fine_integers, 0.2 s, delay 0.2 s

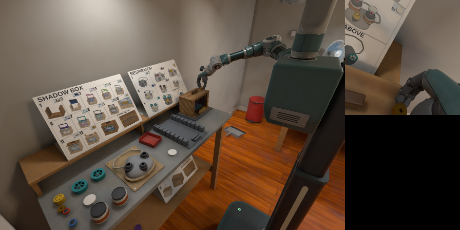R 606 -332 1009, 1 0 -100, 94 -33 1, 22, tips 15 28 124, 23 64 124, 7 66 125, -10 41 56, -22 42 51. Base. Camera 24 702 1447, 56 -66 -50, -77 -63 -4
60595,-33206,100918,25605,18147,96,2211,1547,2812,12411,2316,6448,12436,651,6597,12501,-962,4149,5608,-2170,4157,5119,0,0,0

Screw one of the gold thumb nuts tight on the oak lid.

60708,-33322,100838,25648,18112,110,2101,1647,2911,12311,2376,6418,12490,648,6575,12467,-974,4142,5597,-2129,4162,5151,-2,-6,-2
